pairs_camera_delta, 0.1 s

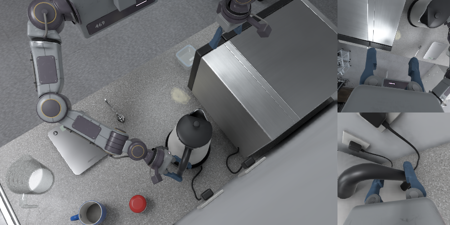R 47 197 918, 84 46 28, -52 82 24, 41. L 156 -208 748, -4 35 93, -81 53 -24, 72. Base. Camera 1077, 4 -36 -93

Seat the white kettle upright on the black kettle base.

R: position x=+2 y=+4 z=+7 rotation rx=+0.7 ry=+0.1 rz=+0.0 grip=-9 | L: position x=+0 y=+0 z=+0 | base forward=+0 left=+0 turn_left=+0.0
